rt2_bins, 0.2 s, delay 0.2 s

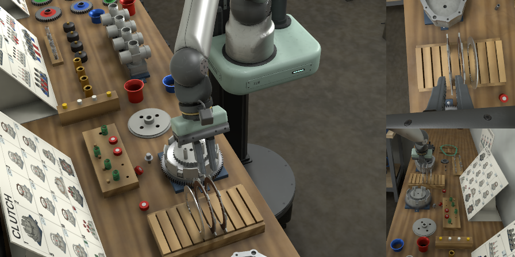R 528 -330 161, 38 0 -93, 0 -100 0, 14. Base. Camera 1284 -608 1024, -69 23 -68, 36 93 -5

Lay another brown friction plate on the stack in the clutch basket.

0 132 128 118 129 126 128 223 128 128 128
